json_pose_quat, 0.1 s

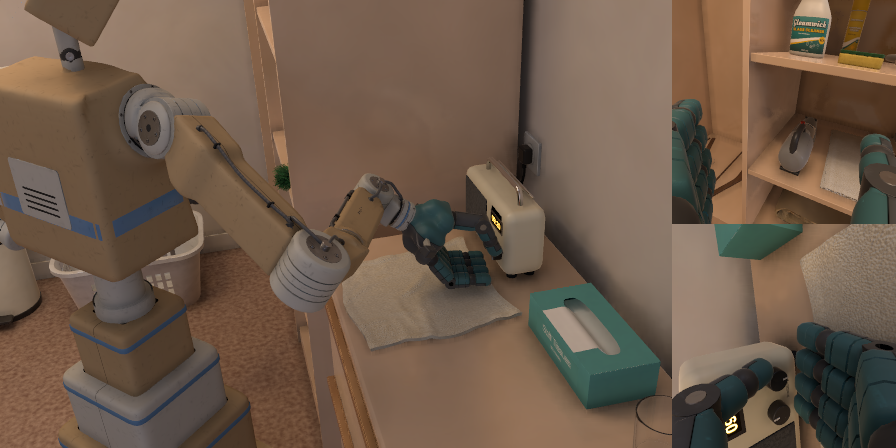R 403 -642 865, 47 -68 -56, -32 46 -83, 23, tips 0 -25 180, 43 23 183, 14 23 183, -14 23 183, -43 23 183. L 552 295 750, 91 -41 -7, -40 -91 12, 156, tips 0 97 180, 43 -93 183, 14 -93 183, -14 -93 183, -43 -93 183. Camera -772 -1176 1665, 70 53 -48, 57 -82 -8
{"right": {"position": [0.403, -0.642, 0.865], "rotation": [0.138, -0.266, 0.843, -0.447], "gripper": 0.023, "thumb": [0.000, -0.025, 0.180], "index": [0.043, 0.023, 0.183], "middle": [0.014, 0.023, 0.183], "ring": [-0.014, 0.023, 0.183], "little": [-0.043, 0.023, 0.183]}, "left": {"position": [0.552, 0.295, 0.750], "rotation": [0.186, 0.724, -0.111, 0.655], "gripper": 0.156, "thumb": [0.000, 0.097, 0.180], "index": [0.043, -0.093, 0.183], "middle": [0.014, -0.093, 0.183], "ring": [-0.014, -0.093, 0.183], "little": [-0.043, -0.093, 0.183]}}

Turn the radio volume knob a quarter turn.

{"right": {"position": [0.412, -0.630, 0.876], "rotation": [0.138, -0.265, 0.843, -0.447], "gripper": 0.024, "thumb": [0.000, -0.027, 0.180]}, "left": {"position": [0.552, 0.295, 0.749]}}
